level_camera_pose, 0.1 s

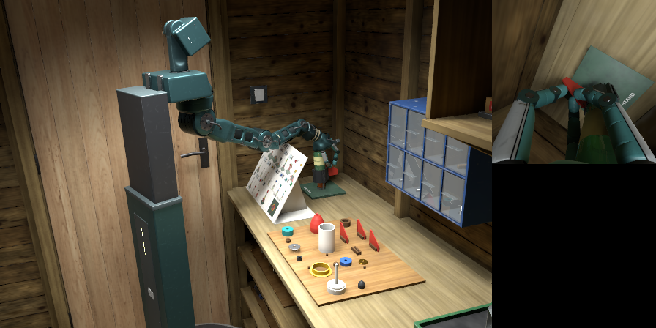R 355 703 1996, 34 94 7, -91 35 -23, 8, tips 0 -21 153, 7 4 152, -7 4 151. Base. Camera 1627, -2 32 95, 100 5 0
R589676749534594507409535477008t500500500i500500500m500500500 B500500500

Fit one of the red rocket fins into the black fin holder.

R589676749534594507409535477000t500499500i499499499m501499499
